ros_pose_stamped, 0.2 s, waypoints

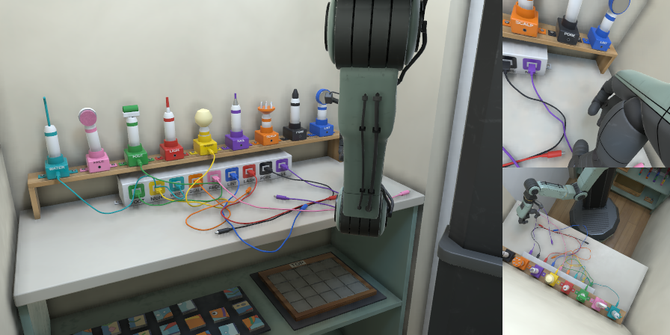R 303 -498 117, 13 14 -98, 40 -91 -8, 29, tips 22 22 130, 22 87 131, 8 53 90, -13 49 80. Base. Camera -127 633 533, 51 -79 -35, -84 -54 -2
pose: {position: {x: 0.3034, y: -0.4976, z: 0.1175}, orientation: {x: -0.975, y: -0.202, z: -0.079, w: 0.055}}
gripper: {position: 0.0286}
thumb: {thumb_x: 0.0219, thumb_y: 0.0222, thumb_z: 0.1305}
index: {index_x: 0.0220, index_y: 0.0871, index_z: 0.1311}
middle: {middle_x: 0.0079, middle_y: 0.0527, middle_z: 0.0896}
ring: {ring_x: -0.0134, ring_y: 0.0488, ring_z: 0.0796}
base: {forward: 0.0000, left: 0.0000, turn_left: 0.000}

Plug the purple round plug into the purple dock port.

pose: {position: {x: 0.3237, y: -0.4832, z: 0.1054}, orientation: {x: -0.979, y: -0.176, z: -0.078, w: 0.063}}
gripper: {position: 0.0187}
thumb: {thumb_x: 0.0219, thumb_y: 0.0302, thumb_z: 0.1285}
index: {index_x: 0.0230, index_y: 0.0811, index_z: 0.1301}
middle: {middle_x: 0.0079, middle_y: 0.0527, middle_z: 0.0897}
ring: {ring_x: -0.0133, ring_y: 0.0487, ring_z: 0.0797}
